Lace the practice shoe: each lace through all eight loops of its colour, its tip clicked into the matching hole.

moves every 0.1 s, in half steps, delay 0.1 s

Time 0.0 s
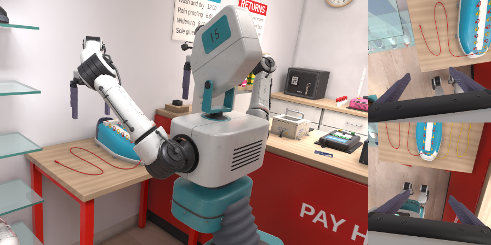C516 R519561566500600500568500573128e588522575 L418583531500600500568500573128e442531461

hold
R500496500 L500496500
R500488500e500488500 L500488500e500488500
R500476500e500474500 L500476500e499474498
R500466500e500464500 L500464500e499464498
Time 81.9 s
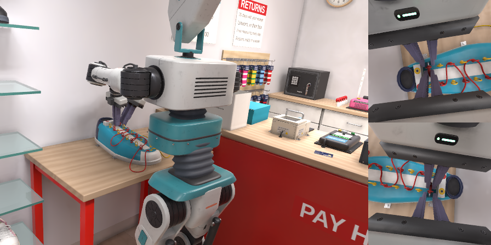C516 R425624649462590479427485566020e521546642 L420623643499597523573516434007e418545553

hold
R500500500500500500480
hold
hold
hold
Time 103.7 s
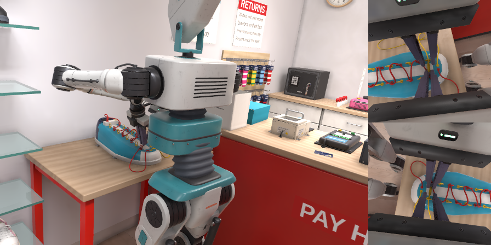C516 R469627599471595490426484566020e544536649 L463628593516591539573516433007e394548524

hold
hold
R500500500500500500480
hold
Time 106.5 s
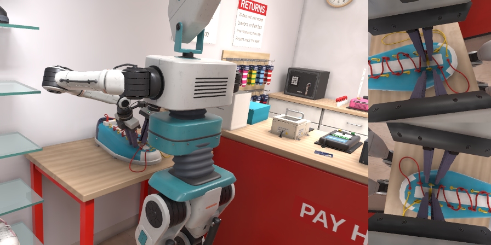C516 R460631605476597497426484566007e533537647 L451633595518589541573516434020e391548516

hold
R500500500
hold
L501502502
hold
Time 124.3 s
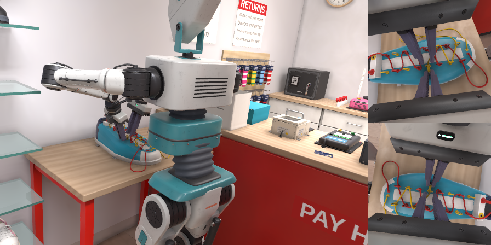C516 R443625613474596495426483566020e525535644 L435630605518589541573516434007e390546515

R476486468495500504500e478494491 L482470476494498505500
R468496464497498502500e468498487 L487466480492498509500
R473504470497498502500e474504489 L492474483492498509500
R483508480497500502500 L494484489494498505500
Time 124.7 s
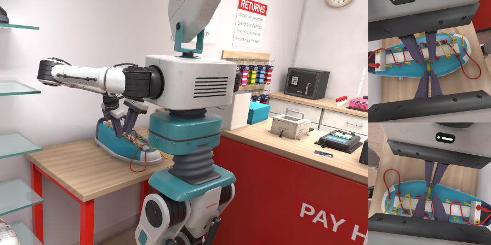C516 R438622606472596492426484565020e522534643 L432624600513592537573516434007e389541511

hold
hold
R500500500 L500500500
R500500500498500501480
hold
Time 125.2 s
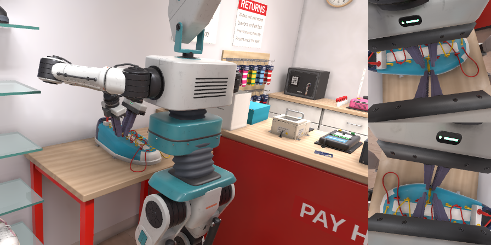C516 R436623605471595491426484566020e520535642 L432623599512593535573516434007e389540511

R500500500500500500500
hold
hold
hold
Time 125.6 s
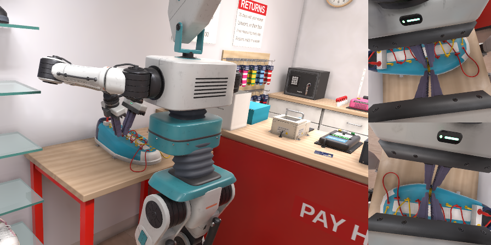C516 R436623605471595491426484566007e520535642 L431623599512593536573516434007e389540511

hold
hold
L502500499500500500513
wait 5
R505488504501500502500
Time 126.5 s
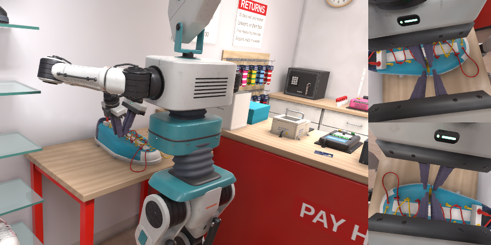C516 R436623605471595491427484566007e520535642 L432623599512593536573516434020e389540511

R514466515502500503500
R522444526504500505500
R528424534505498506500
R533412538505498506500 L500500500
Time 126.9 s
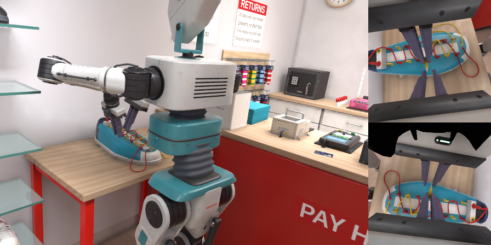C516 R439616608469595493427481566007e525532644 L432623599512593536573516434020e389540511

R535410541505500506500e564456509
R535412541506500505500e564458505
R535412541506500505500e564464502
R534414539505500506500e564470499
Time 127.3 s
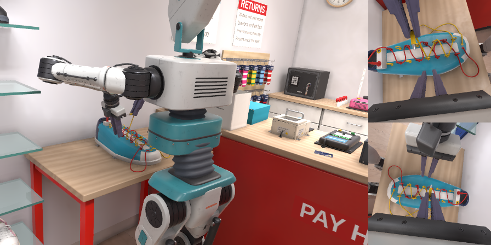C516 R446597617463593496428474564007e540523646 L432623599512593536573516434020e389540511

R534414539506500508500e563476498
R535414541508500507500e559480496
R535414541506500505500e557480493
R535414541505500506500e553484491
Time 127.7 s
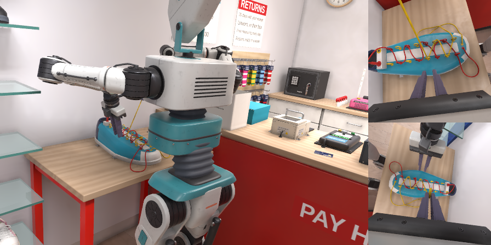C516 R454578626458591501429467563007e555517646 L432623599512593536573516434020e389539511

R534414542505500506500e550486490
R534414542508500507500e544486489
R534414539508500507500e539488488
R534414539505500506500e536490488
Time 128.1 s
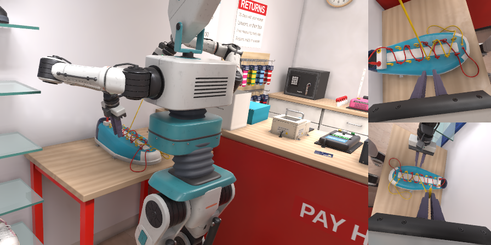C516 R462559635453588504431461561007e566514644 L432623599512593536573516434020e389539511

R535414541505500506500e532490489
R534414542508500507500e526488488
R535414541508502507500
R534416539506502508500
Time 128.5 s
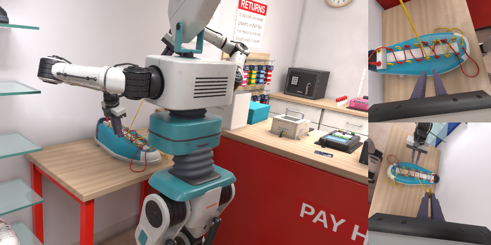C516 R469540644448585508433454559007e573512642 L432623599512593536573516434020e389540511

R533416540506500508500
R534416542506500505500
R534414542508500507500e504478489
R532420536508502507500e505474486
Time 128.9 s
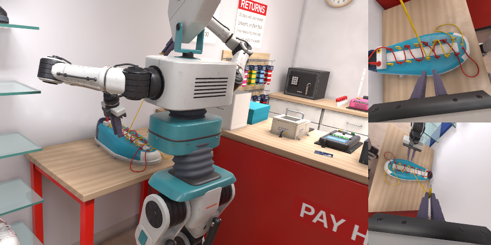C516 R477521653444582511436449557007e576510640 L432623599512593536573516434020e389540511

R527436530506502505500
R517458520
R506482508501500502500
hold
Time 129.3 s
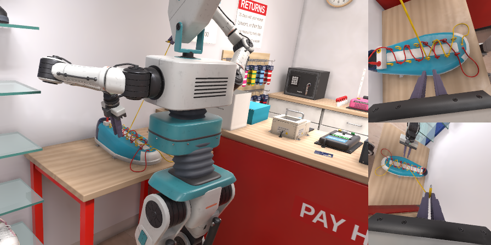C516 R483507659441579514438444555007e576505638 L432623599512593536573516434020e389540511

hold
hold
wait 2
R500502500
hold
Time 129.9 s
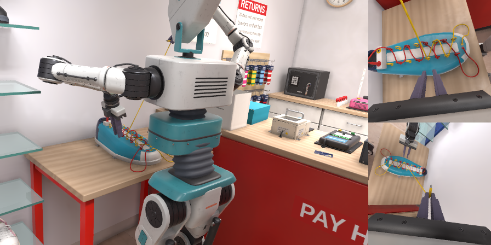C516 R483507659440579514438444555007e576505638 L432623599512593536573516434020e389540511

hold
hold
R500526500499500498500
R501556502496500495500
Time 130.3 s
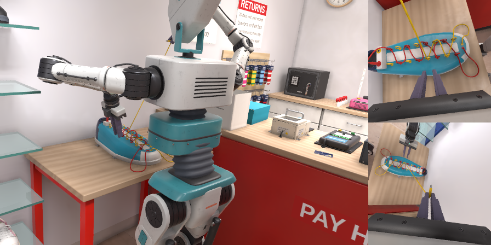C516 R482508659441579514438444555007e576506638 L432623599512593536573516434020e389540511

R500582503491500492500
R500598500489500488500e514532509
R499604498490500490500e518532507
R502602499490500490500e515534506
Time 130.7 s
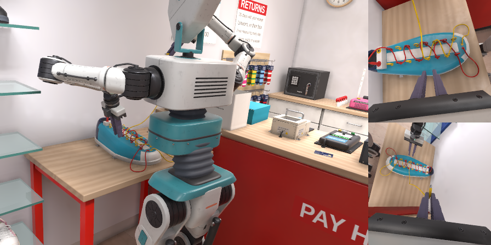C516 R482527659446584509435451558007e579512640 L432623599512593536573516434020e389539511

R503602500490500490500e509534508
R500602500490500490500e506530508
R502604499489500488500e505526506
R506602498490500487500
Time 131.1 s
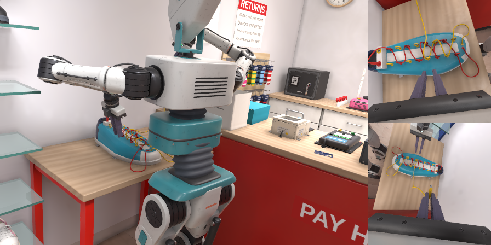C516 R483550659453588503431461562007e581519641 L432623599512593536573516434020e389539511

R508602497493500490500
R508602497492500493500
R511602494491500492500
R512600493493500490500e504522502
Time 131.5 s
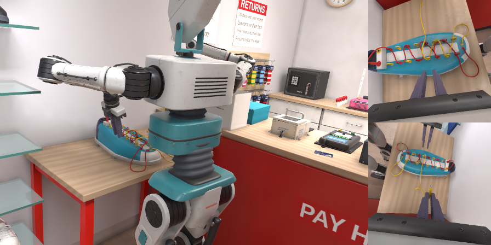C516 R484573659460591497429471564007e582526643 L432623599512593536573516434020e389539511

R508600491493500490500e500516503
R504600489491500492500
R492600483491500492500
R476594478494500492500 L500500503
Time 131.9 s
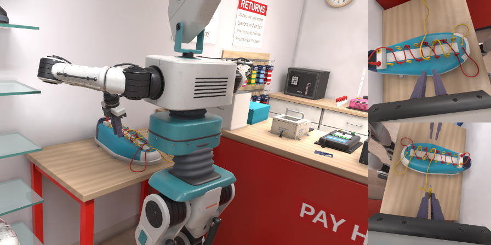C516 R486596656466594490427481566007e582531644 L432623599512593536573516434020e389540511

R457584472 L506498518
R442574466e443514517 L514498535498500501500
R431562464e428508517 L519496548
R422554463e421512514 L523494558
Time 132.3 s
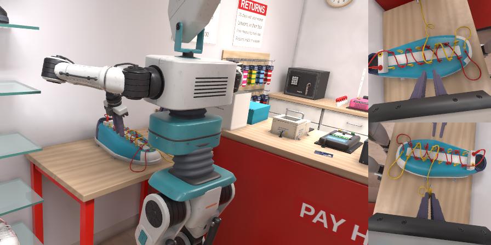C516 R475614649470595489426484566007e571535647 L434622604511593535573516434020e390539516

R418550461e417514509 L525494564498500501500
R420544460 L525494564
R433536467 L523504560
R447526472 L519516556e533506550
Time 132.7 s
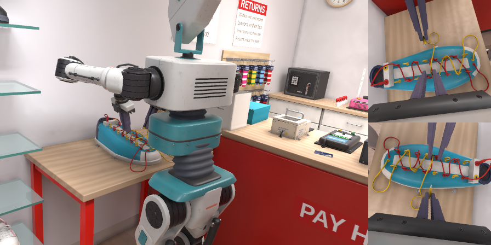C516 R458625641470595489426484566007e552538650 L439621618511594534573515433020e396540529

R463516478e474504499 L513528538501500502500e526512538
R478508484 L504534519
R485504484 L502524506
R486502485 L500506503500500500500
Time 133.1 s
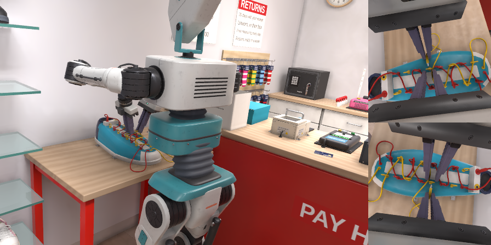C516 R450628636469594489427484566007e543540649 L441628625510594533573516433020e402543538

R491500492 L500500500
hold
hold
hold
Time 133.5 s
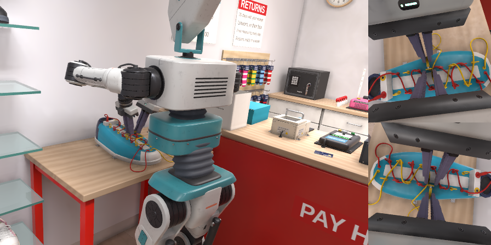C516 R449628635469594489427484566007e541541649 L441628625510594533573516433020e402544538

hold
hold
R502498499
hold
R501498502
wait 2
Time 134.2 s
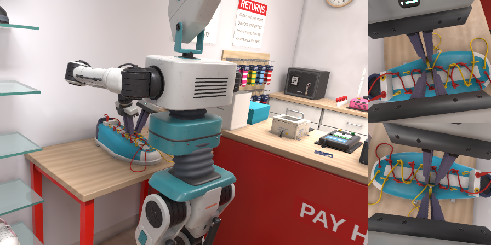C516 R449628635469594489427484566007e541540649 L441628625510594533573516433020e402544538

hold
R499500498
hold
R496500495
R494500492
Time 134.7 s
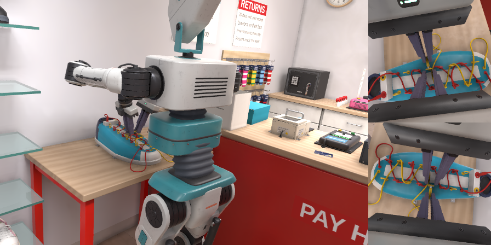C516 R449628634469594489427484566007e541540649 L441628625510594533573516433020e402544538

R493500490
R491498492
R491498492
R492500493
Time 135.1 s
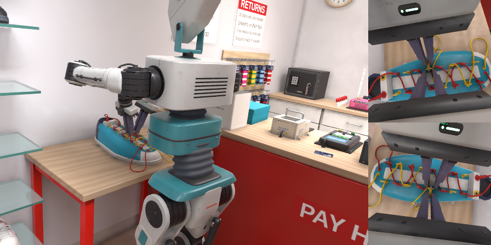C516 R447628632469594489426484566007e539540648 L441628625510594533573516433020e402544538

R494500492
R494500492
R495500494
hold
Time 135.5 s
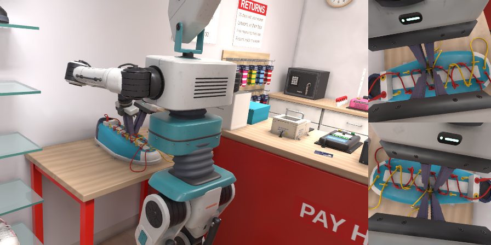C516 R446628631469594489427484566007e538540648 L441628625510594533573516433020e402544538

hold
L500500500500500500490
L500500500500500500490
L498500501500500500490
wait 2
L500500500500500500495
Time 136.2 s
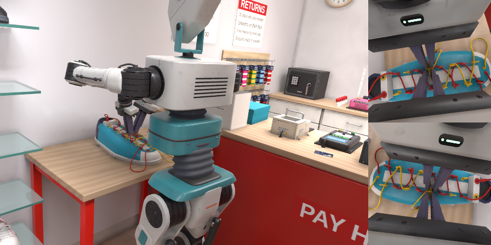C516 R446628631469594489427484566007e537541648 L441628625510594533573516433010e402544538

L500500500500500500495
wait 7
R500500500500500500513
hold
hold
hold
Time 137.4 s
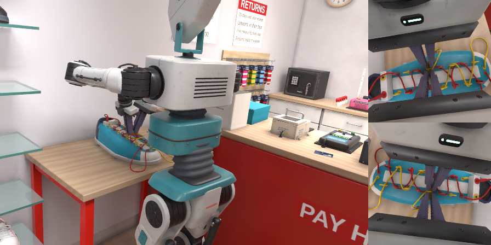C516 R446628631469594489427484566007e537541648 L441628625510594533573516433008e402544538

hold
hold
R500494500 L496500495
R502484499 L490500487
R502476496502500499500 L484500482
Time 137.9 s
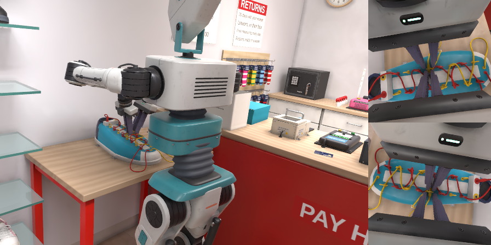C516 R446627631469594489427484566020e538540648 L441628625510594533573516433008e402544538

R501470494 L482498479
R492474486502500499500e488480497 L484488479
R481482474500500497500e472482493 L490476483502500499500
R477494470500500497500 L495472486503500498500
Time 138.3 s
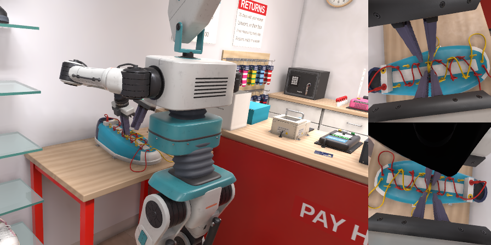C516 R445621629469595490427483566020e537537648 L437626621510594534573516433008e399543533

R476502475502500499500 L493476488
R482506483 L494486492502500499500
R491504492
L500500500
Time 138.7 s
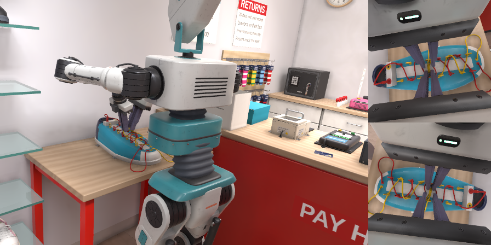C516 R441621623471595491426484565020e531536646 L436621618512593536573516434008e396541529

hold
R500500500500500500480
hold
hold
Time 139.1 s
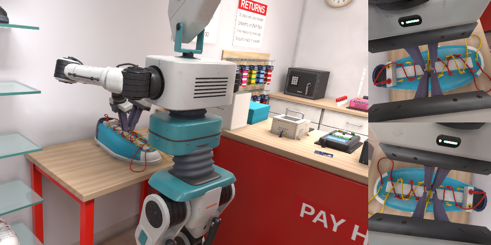C516 R440621623471595491426484566019e530536646 L436621618512593536573516434008e396541529

hold
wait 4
L502500499500500500512
hold
hold
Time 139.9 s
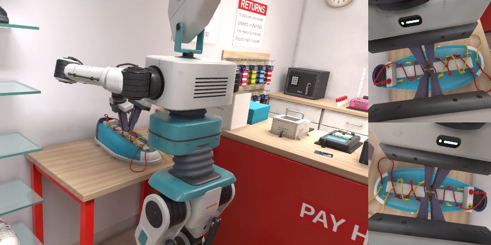C516 R440621623471595490426484565007e530536646 L436621618512593536573516434009e396541529

hold
R494498509502500499500 L484498499
R484496525503500498500 L460496500502502499500
R474502532503502498500 L447498502502502496500
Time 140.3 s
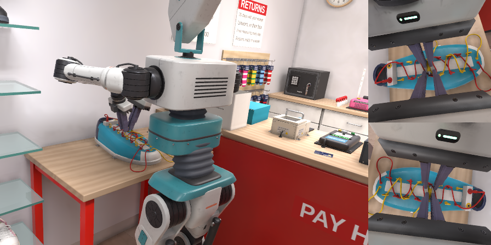C516 R439621625471595491426484565007e530536646 L434621618512593536573516434020e396541528

R470510530503502498500 L452502506504500495500
R477516522503500498500 L466510508505500496500
R488518511503500498500 L482520506e498512494
R492516503503502498500 L494524505503500498500e501512502
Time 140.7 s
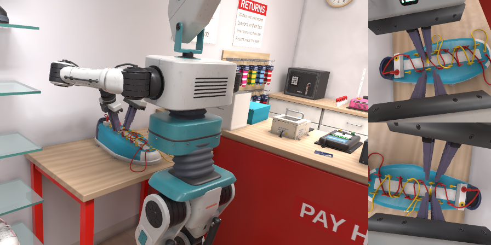C516 R434623631474596493426484566007e524538644 L424623619515591538573516434020e393544523

R492510496503502498500 L499520506503500498500e501510502
R492506493504500499500 L500514503503500498500
R493502490503500498500 L501508502503502498500
R494500492503500498500 L500502500503502498500
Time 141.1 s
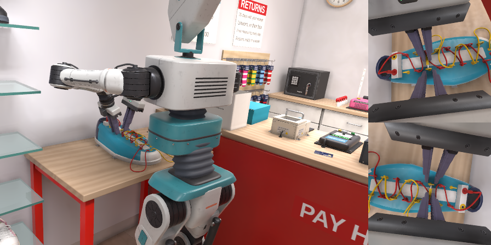C516 R432625630475597496426483566007e521539643 L424627620517590540573516434020e393546523

hold
R499502498
hold
R500500500
hold
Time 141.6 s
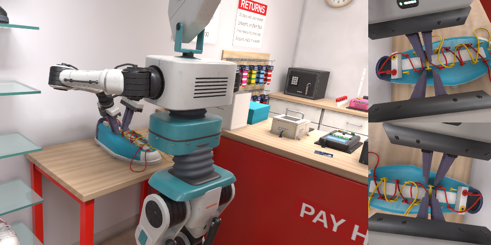C516 R432626629476597497426483566007e519539642 L424627620518589541573516433020e393547522

hold
L500500503
R498500497
R495500494
R494502492
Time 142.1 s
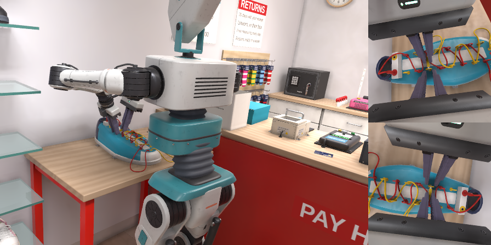C516 R431625628476597497426483565007e519539642 L424627620518590541573516433020e393547522

R491502492e488496494
R491502492
R492500493
R492500493
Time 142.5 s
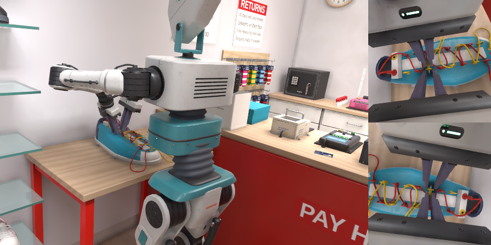C516 R430626627476597497426483565007e517538641 L424627620518590541573516433020e393547522

R494500492
hold
hold
hold
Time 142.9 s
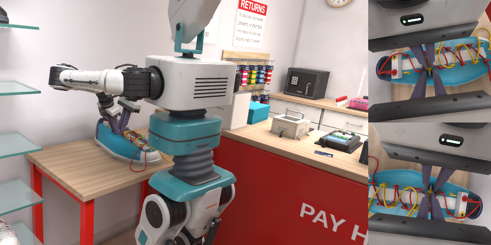C516 R429626625476597497426483565007e516538640 L424627620518590541573516433020e393547522

L500500500500500500480
hold
hold
hold
hold
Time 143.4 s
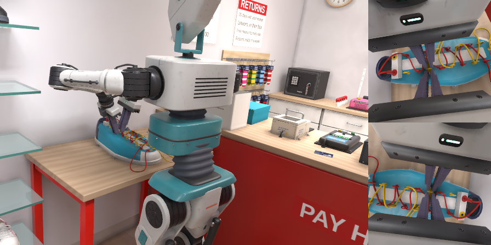C516 R429626625476597497426483565007e516538640 L424627620518590541573516433007e393547522

hold
hold
hold
R500500500500500500513
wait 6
